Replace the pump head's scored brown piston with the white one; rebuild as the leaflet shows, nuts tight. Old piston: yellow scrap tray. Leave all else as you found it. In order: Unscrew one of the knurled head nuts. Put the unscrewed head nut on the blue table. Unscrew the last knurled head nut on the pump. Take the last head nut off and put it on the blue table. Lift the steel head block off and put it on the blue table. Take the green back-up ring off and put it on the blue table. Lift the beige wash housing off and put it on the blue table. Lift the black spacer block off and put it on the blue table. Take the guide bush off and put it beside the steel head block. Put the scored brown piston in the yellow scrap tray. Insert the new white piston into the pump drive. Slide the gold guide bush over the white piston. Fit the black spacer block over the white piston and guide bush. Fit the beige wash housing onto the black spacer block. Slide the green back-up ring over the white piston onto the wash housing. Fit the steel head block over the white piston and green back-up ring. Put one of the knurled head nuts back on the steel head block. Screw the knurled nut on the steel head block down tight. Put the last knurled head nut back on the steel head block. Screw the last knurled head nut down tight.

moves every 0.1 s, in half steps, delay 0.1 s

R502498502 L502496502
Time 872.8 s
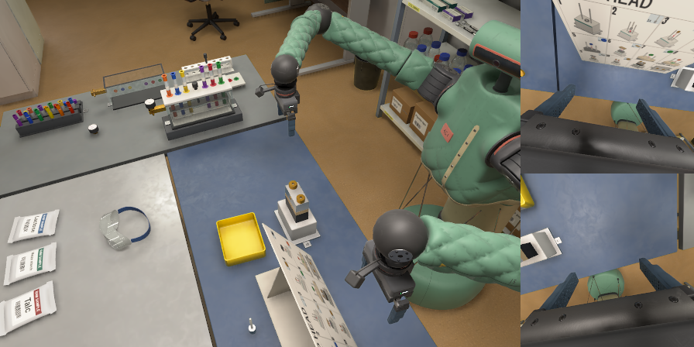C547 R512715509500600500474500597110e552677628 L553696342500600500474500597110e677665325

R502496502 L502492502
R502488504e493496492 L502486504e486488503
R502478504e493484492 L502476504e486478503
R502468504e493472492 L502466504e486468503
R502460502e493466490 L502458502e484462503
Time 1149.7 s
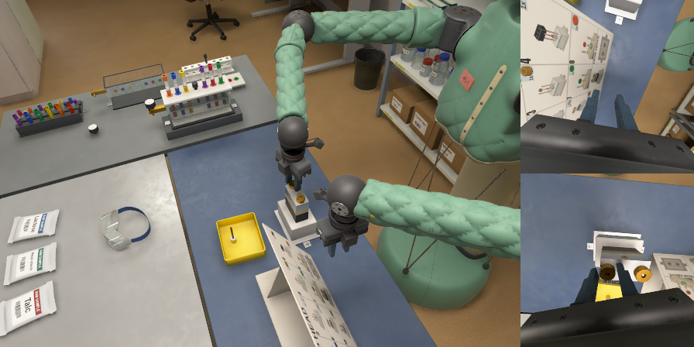C547 R514727448500600500568500426033e529658573 L538712378500600500594500533028e651630324

R500498502500454500500
hold
R502498504
hold
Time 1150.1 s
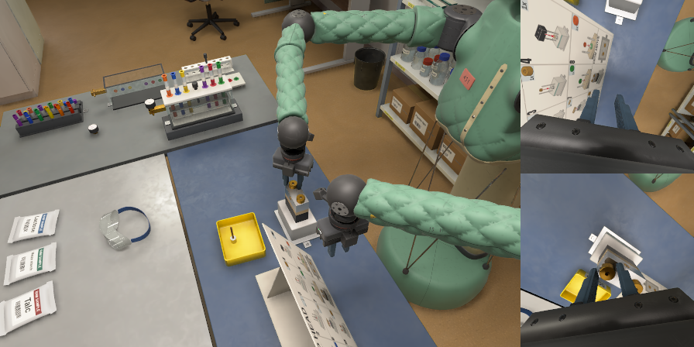C547 R514727448500600500591500459033e529657573 L538712378500600500594500533028e651629324

hold
R502498502500500500488
hold
hold
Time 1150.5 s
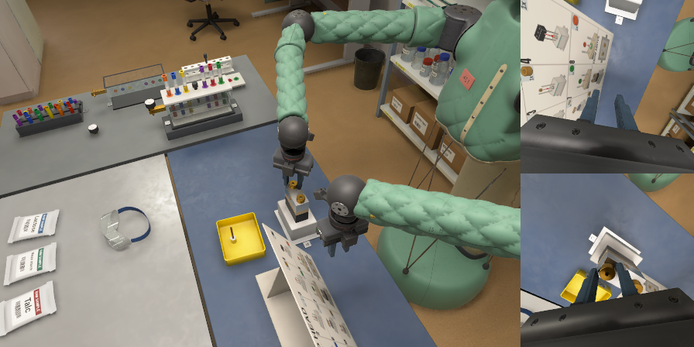C547 R514727448500600500591500459026e529657573 L538712378500600500594500533028e651630324

hold
R502496502500506500500
R502498502498544500495
R502498502498584500500
R502498502500610500500e499508488
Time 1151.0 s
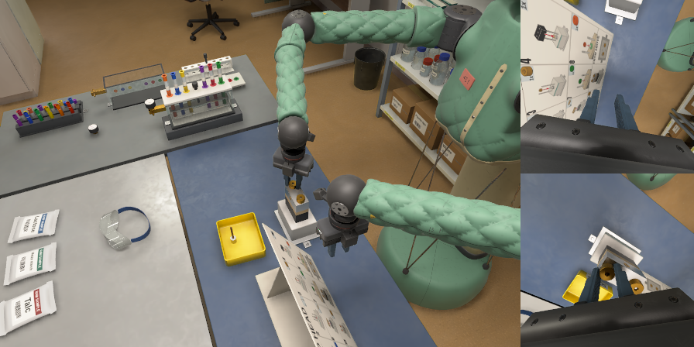C547 R514727448500600500586500450025e529658573 L538712378500600500594500533028e651630324

R502498502500614500500
R502498502498614500500e499504488
R502498502500612500500
R502498502500614500500e499504488
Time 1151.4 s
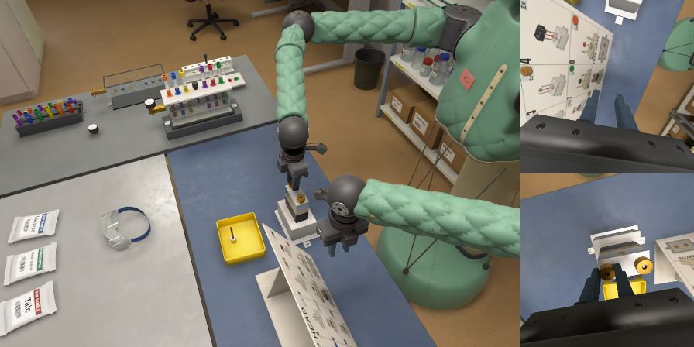C547 R514727448500600500526500404025e529657573 L538712378500600500594500533028e651630324

R502498502498614500500
R502498502500614500500e499504488
R502498504500614500500
R502498502500612500500e499502488
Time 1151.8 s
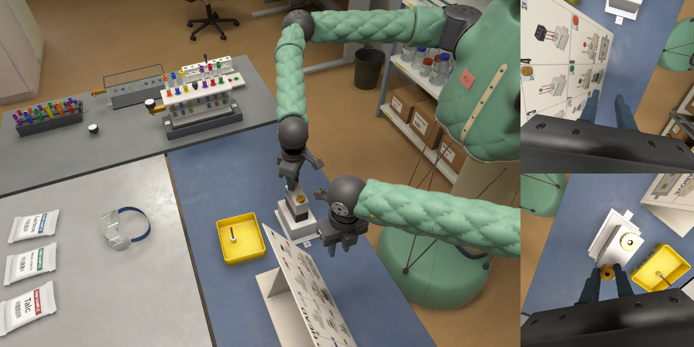C547 R514727448500600500441500419025e529657573 L538712378500600500594500533028e651629324

R502498502500614500500
R502498504500614500500e499502488
R502498504500614500500
R502498504500614500500e499502488
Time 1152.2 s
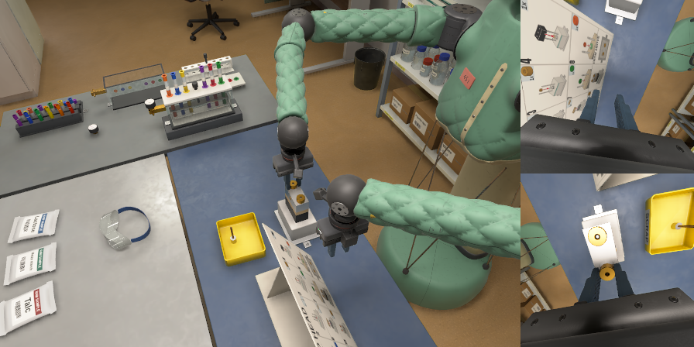C547 R514727447500600500401500487025e529655573 L538712378500600500594500533028e651629324

R502498504500612500500
R502498504500612500500e499502486
R502498504500614500500
R502498504500612500500e499502486
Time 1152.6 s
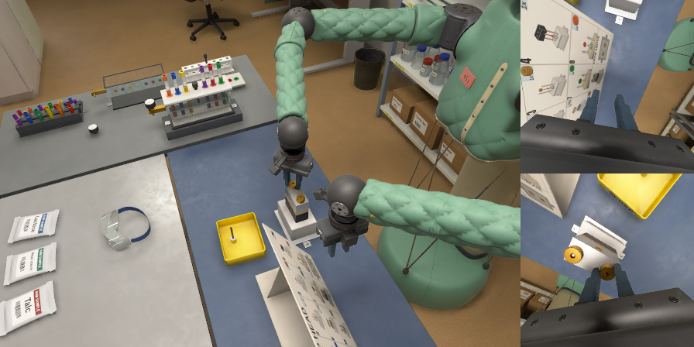C547 R514727447500600500416500554025e529655573 L538712378500600500594500533028e651629324

R502498504500612500500
R502498504500612500500e499504484
R502498504500614500500
R502498504500612500500e499500486
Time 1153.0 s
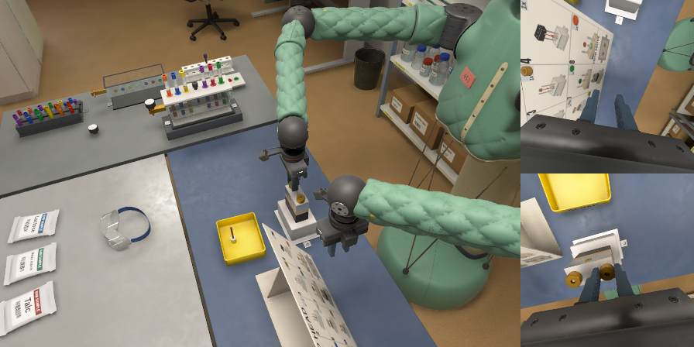C547 R514727448500600500480500598025e529653573 L538712378500600500594500533028e650629324

R502498504500612500500 Le484510505
R502498504500614500500e501498486
R502498504500612500500
R502498502500612500500
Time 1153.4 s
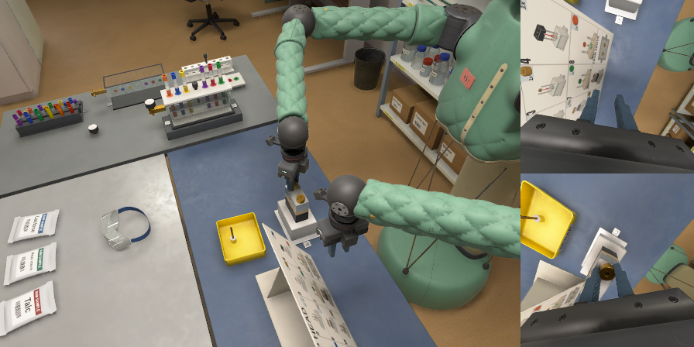C547 R514727448500600500556500583025e529652573 L538712378500600500594500533028e651630324

R502498502500608500500e499500486
R502498502500568500500
R502498502500528500500
hold
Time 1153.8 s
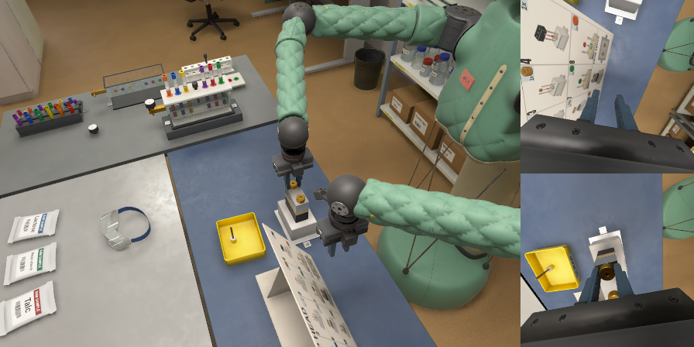C547 R514727448500600500596500529025e529650572 L538712379500600500594500533028e651630324

hold
R502498502500500500510
R502498502500500500508
hold
hold
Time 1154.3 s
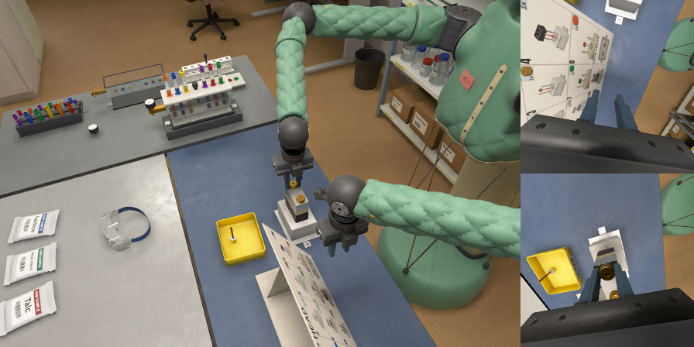C547 R514727448500600500596500527027e529650572 L538712378500600500594500533028e651630324

R502496504500492500500
R502496504500454500500
R500496504500414500500e497516490
R500496502500390500500
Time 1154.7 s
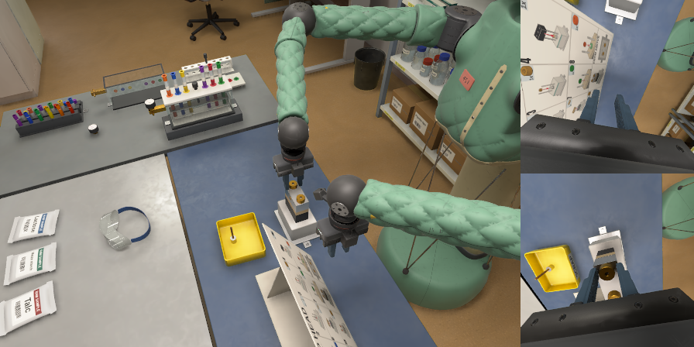C547 R514727448500600500592500538033e529651572 L538712378500600500594500533028e651630324

R500496502498388500500e497514490
R502500502500384500500
R502496502500386500500
R504498502500384500500e499518488
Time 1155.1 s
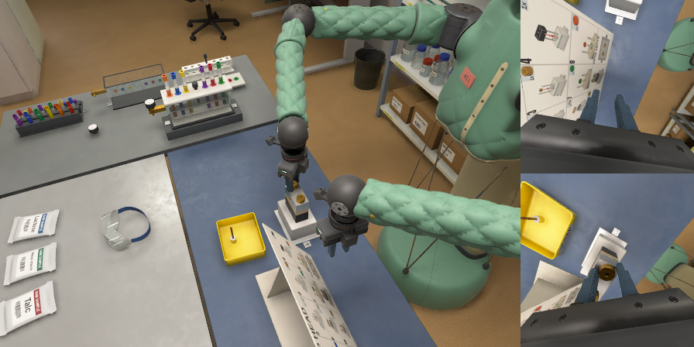C547 R514727448500600500539500592033e529652573 L538712378500600500594500533028e650628324

R502496504500386500500
R500496504500386500500e499512488
R500496502500384500500
R502496502500384500500e499514488
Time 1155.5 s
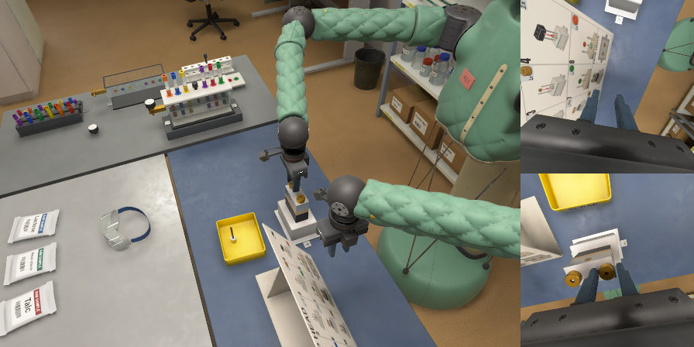C547 R514727448500600500460500591033e529654573 L538712378500600500594500533028e651630324

R502498502500386500500
R502496502500386500500e499512488
R500496502500384500500 Le482496503
R502496502500384502500
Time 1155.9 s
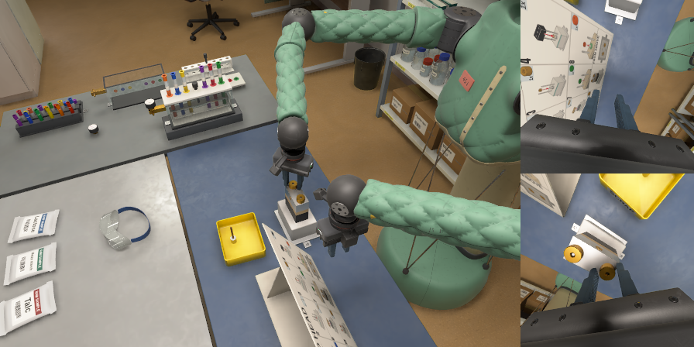C547 R514727448500600500406500534033e529655573 L538712378500600500594500533028e651631324

R502498504500386500500
R502502504500386500500
R500496502500384500500e499516490
R502496502500384500500
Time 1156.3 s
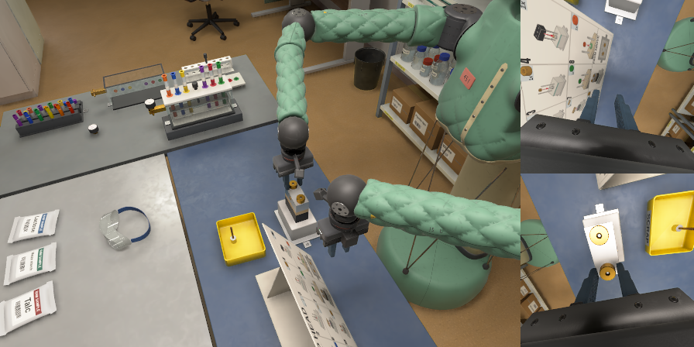C547 R514727448500600500411500454033e529656573 L538712378500600500594500533028e651630324

R502496502500386500500e499510490
R502496502500386500500
R502496504500386500500e499510490
R502498504500386500500 Le482500505
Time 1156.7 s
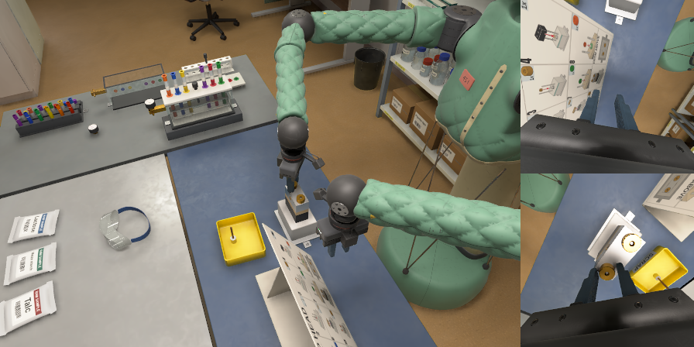C547 R514727448500600500473500404033e529657573 L538712378500600500594500533028e651630324

R500496502498388500500
R500496502498384500500
R502502504500392500500e499516490
R502496502500428502500
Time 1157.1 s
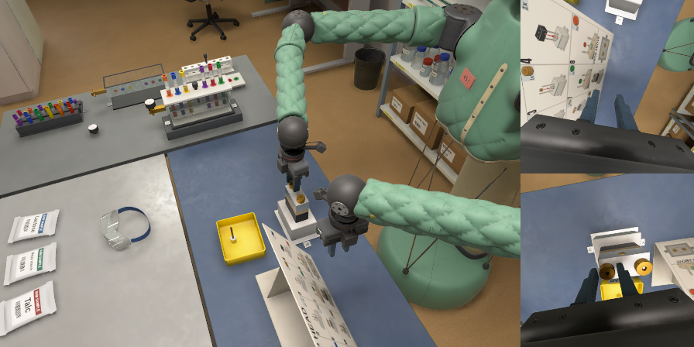C547 R514727448500600500559500419033e529658573 L538712378500600500594500533028e651630324

hold
hold
hold
hold
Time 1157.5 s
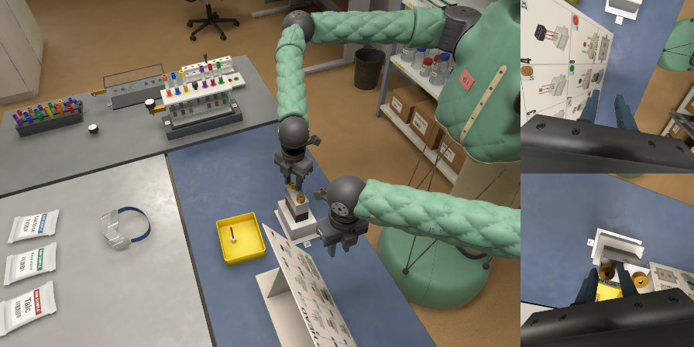C547 R514727448499600500575500434033e529658573 L538712378500600500594500533028e651630324

hold
R500498502500500500467
hold
hold
hold
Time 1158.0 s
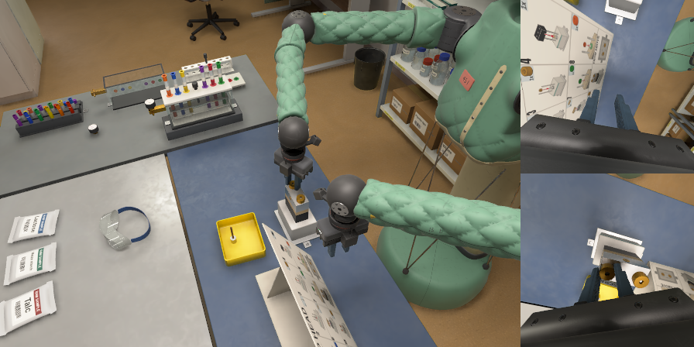C547 R514727448500600500575500433025e529658573 L538712378500600500594500533028e651630324

R502496504500522500500
R502496504500562500500
R502498504500594500500e499506488
R502496504500606500500
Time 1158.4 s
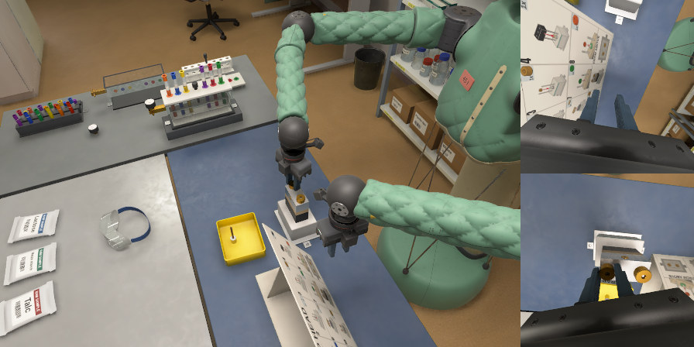C547 R514727448500600500554500416025e529658573 L538712378500600500594500533028e651630324

R502496502500606500500e499502486
R502498502500606500500
R502498502500606500500e499502488
R502496504500608500500
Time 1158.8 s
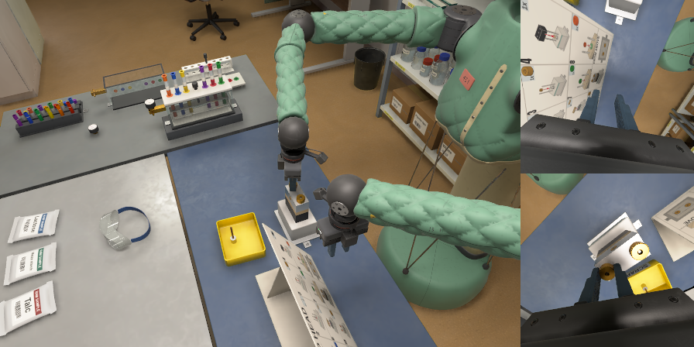C547 R514727448500600500482500402025e529657573 L538712378500600500594500533028e651630324

R502496504500608500500e499502488
R502496504500608500500
R502498502500604500500e499500488
R502498502500606500500 Le486510505
